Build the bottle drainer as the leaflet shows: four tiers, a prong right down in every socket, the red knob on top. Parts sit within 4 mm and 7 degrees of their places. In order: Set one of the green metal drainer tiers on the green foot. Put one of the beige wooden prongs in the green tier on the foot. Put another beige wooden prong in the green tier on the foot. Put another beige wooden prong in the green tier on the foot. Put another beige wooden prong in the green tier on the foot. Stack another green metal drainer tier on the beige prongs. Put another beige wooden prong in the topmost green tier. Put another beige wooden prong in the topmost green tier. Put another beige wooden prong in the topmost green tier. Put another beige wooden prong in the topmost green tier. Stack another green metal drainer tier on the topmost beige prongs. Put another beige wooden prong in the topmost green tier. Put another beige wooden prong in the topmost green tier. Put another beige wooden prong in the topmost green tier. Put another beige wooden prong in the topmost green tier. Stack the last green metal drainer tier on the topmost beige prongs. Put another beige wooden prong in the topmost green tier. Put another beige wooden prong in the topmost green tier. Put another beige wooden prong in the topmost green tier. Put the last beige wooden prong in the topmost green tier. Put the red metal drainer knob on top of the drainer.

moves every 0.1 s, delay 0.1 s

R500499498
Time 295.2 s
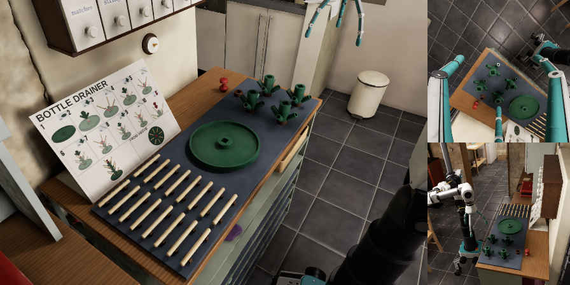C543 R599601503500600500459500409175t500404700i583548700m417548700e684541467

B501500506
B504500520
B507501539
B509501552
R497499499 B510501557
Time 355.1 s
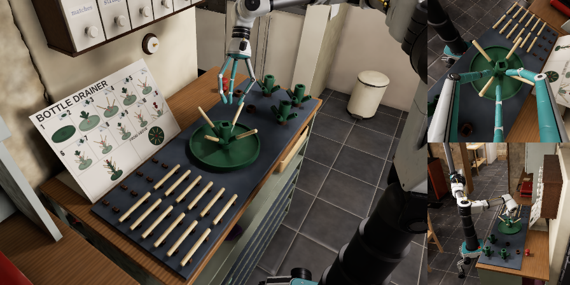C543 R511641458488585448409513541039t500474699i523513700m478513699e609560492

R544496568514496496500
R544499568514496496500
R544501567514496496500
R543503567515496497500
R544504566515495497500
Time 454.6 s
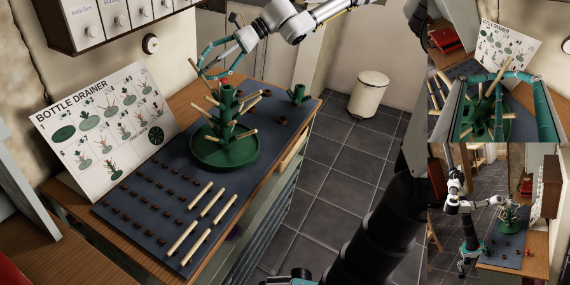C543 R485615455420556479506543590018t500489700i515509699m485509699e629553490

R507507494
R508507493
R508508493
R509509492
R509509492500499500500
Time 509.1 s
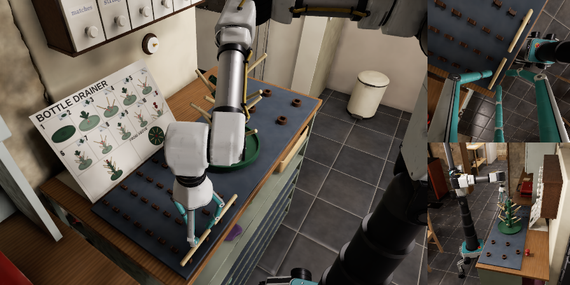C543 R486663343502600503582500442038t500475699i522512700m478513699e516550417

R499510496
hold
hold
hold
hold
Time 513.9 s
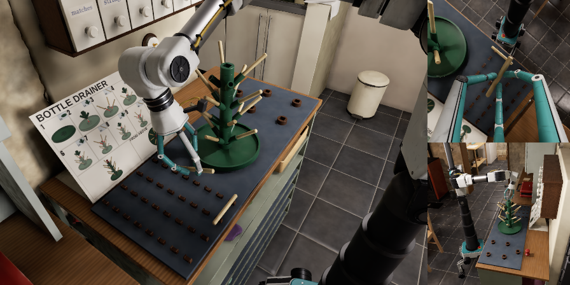C543 R482639377531595496456510411018t500489699i516509698m485510699e523538437

R497464547497543491500e527489541
R498464548495543492500e533489545
R498464548494543492500e537490545
R499464548493543493500
R500464547492543494500
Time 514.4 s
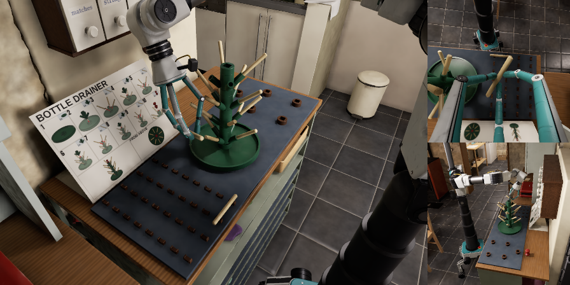C543 R481624395531590470413514452018t500489699i516509698m485510699e536533455

R501465546492543495500
R502466545491543496500e554494543
R502468542491543497500e560496541
R503470540490543499500e564498539
R504472537490544500500e568500536
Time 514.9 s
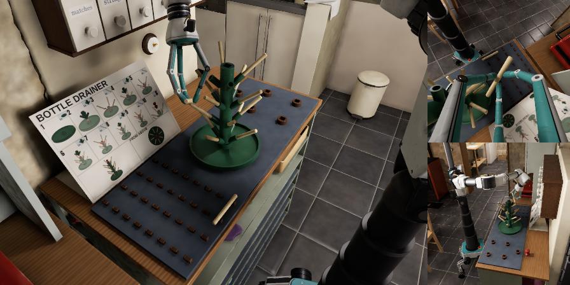C543 R479610413510583446402517509018t500489699i516509698m485510699e557530474

R505473536490544502500e572503533
R506475533491545503500e575506529
R506477531491544504500e575510524
R508480528492543505500
R509483525493541506500
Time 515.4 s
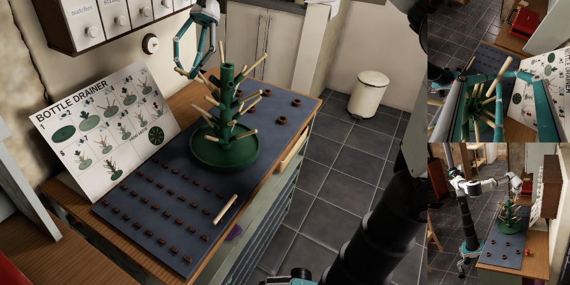C543 R478599428470575441425519563018t500489699i516509698m485510699e586530487

R510488519494536506500
R510493513495529506500
R510498508497519504500
R509502504498512503500
R506502502
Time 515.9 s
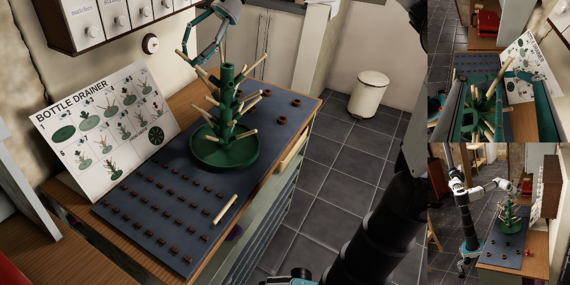C543 R480596436442568455457521588018t500489699i516509698m485510699e609539492

hold
R502500499
hold
hold
hold
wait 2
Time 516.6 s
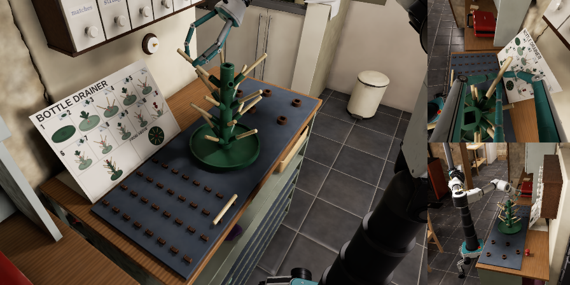C543 R481597437440567457460521589018t500489699i516509698m485510699e613542492

hold
R501499497
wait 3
R502500498500501498500
R503501498500501496500
R504502498
R505503498
R507505499
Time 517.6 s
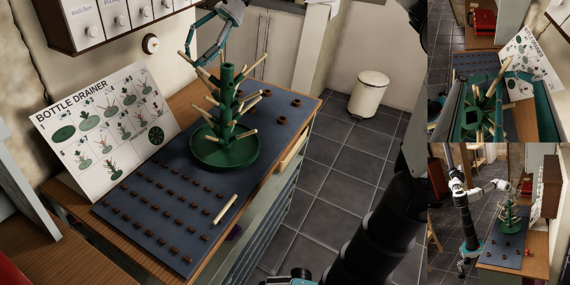C543 R481597437442569457461522589018t500489699i516509698m485510699e612541492

R509507500
R510508500
R511509500
R511508500
R510508500
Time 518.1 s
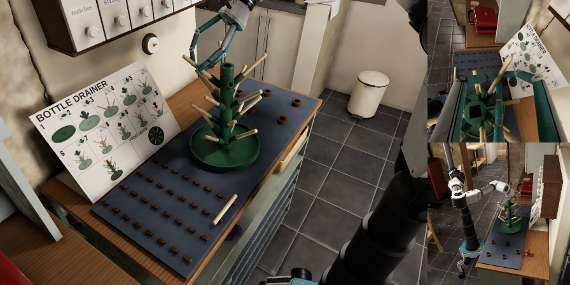C543 R485601438442569457461522589018t500489699i516509698m485510699e615544492

R508506500
R507505499
R505503499
hold
hold
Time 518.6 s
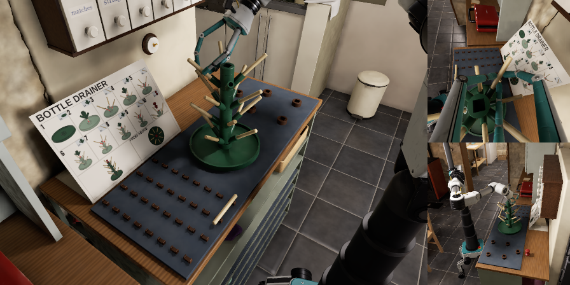C543 R487604438442569457461522589018t500489699i516509698m485510699e618546492

hold
R501499498
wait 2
Rt500501500i500500501m500499500
R501498499t500499500i499500500m500499500
R501491499i501500500m499500500
R500483499501500499500t500499500i502500500m498500500
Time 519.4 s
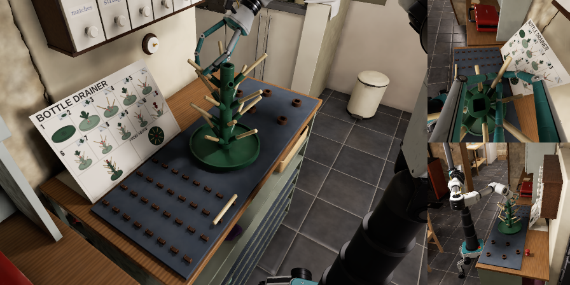C543 R488604438442569457461522589020t500487700i516510699m485510699e618546492

R501473491502497496500t500499500i503501500m497501500
R502468480504494492500t500496500i504502500m497502500
R503473463508489489500t500488500i508505500m493504500
R506487449511486486500i506504501m495502500
R508509437513484484500i503502501m498500500
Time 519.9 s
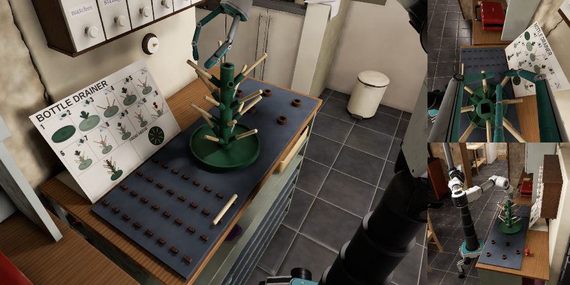C543 R489595432451576457456521588036t500478700i523513699m479513699e613541492

R510529433514484484500i499499500
R510548434513485486500i497498500e433473485
R510560438512487489500e434482482
R510566443512488491500e432491478
R510569446511488492500e430500474
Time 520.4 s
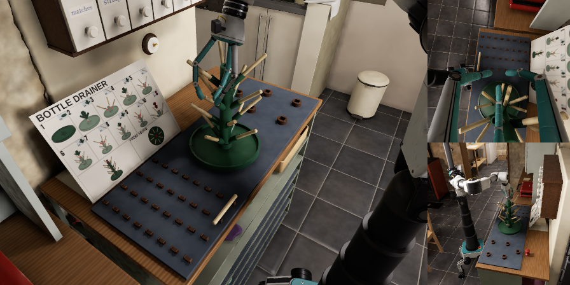C543 R494611407476591466442515580037t500475700i522513699m478513699e585527486

R510571447511488493500e427506468
R510572447512487493500
R510571447513486494500
R510570447515485494500e423523444
R510567448516484495500e429534441
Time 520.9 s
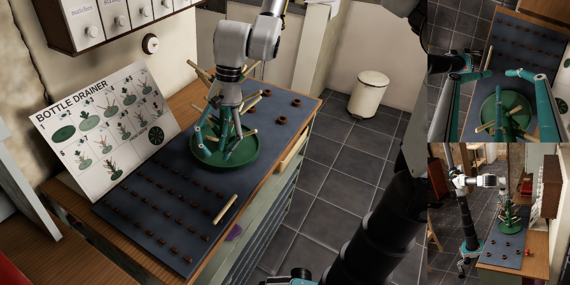C543 R499641387492598480430509571037t500475700i522513699m478513699e554528471

R509562452516484495500e438543440
R507552461513487497500e454541449
R505541472510490498500
R504528484
R503518492503497500500
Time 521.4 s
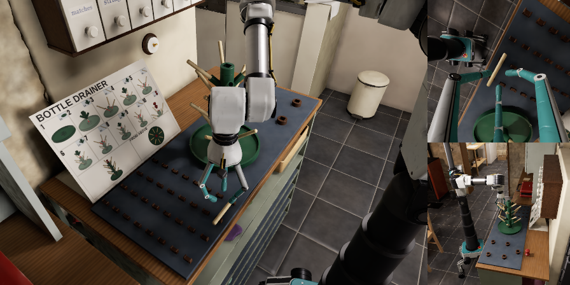C543 R502664371500600499418501557037t500475700i522512699m478513699e529543447

R502510497
hold
hold
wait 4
R502505500
R503511501
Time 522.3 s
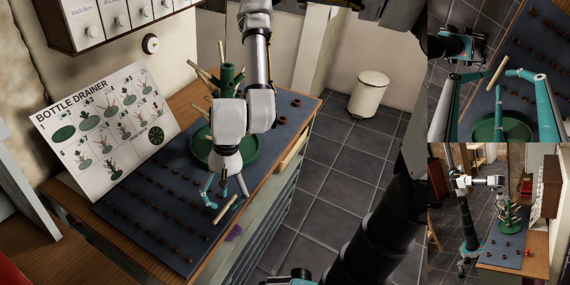C543 R502668371500600500417500555037t500475700i522512699m478513699e527546444

R503518501
R502519500e502519503
R502516499e504523505
R501510499e505519507
R501505499e504514505
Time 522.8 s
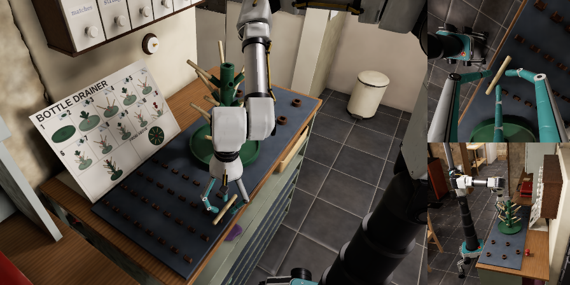C543 R503674371500600500417500555037t500475700i522512699m478513699e527552444

R501502499500500500500
hold
hold
hold
Rt500507500i494496500m507496500
hold
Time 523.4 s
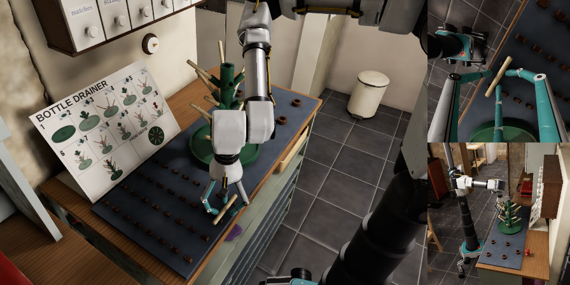C543 R503676371500600500417500555037t500475700i522512699m478513699e528556445

Rt500507500m505497500
Rt500508500
Rt500507500
hold
Rt500505499
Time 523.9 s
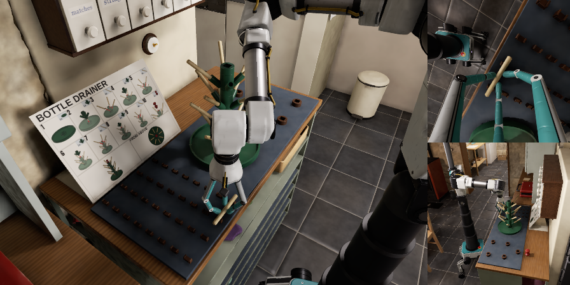C543 R503676371500600500417500555020t500487700i516509699m485509699e528556445

Rt500507498i499499500m500499500
Rt500508497m500498500
Rt500508497i499498500m500497500
Rt500508497i498496500m500495500
Rt500508497i498495499m500494500
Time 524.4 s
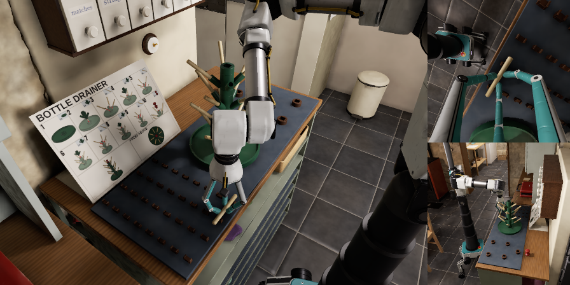C543 R503676371500600500417500555019t500489699i515510700m484510700e528556445

hold
hold
R500492500
R500484501499499500500
R501471504497497501500
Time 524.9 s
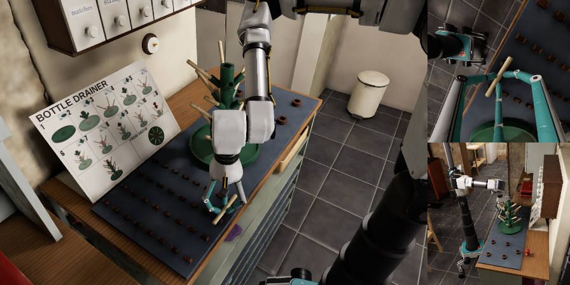C543 R503676371500600500417500555018t500489699i515510700m484509700e528555445

R503460509494494502500
R505447519490489503500
R506438528486485504500e549461556
R506432536482481503500e564459563
R507429540480479503500e573462560
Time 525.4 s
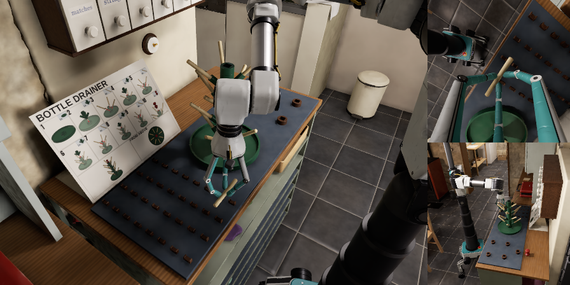C543 R504659376498599490411503546018t500489699i515510700m484509700e537545459

R506427542480479502500e576473554
R506426543480479501500e574481545
R505427543481479499500
R505428543481479498500
R504428542480477497500
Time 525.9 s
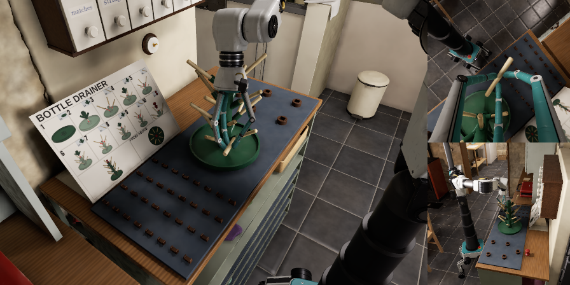C543 R506630392501593463402509517018t500489699i515510700m484509700e567534481

R504429541479476496500
R503435540479475495500e508500503
R502444538480475494500e495500498
R500461533483478494500e486502495
R499477528487483494500e483505494
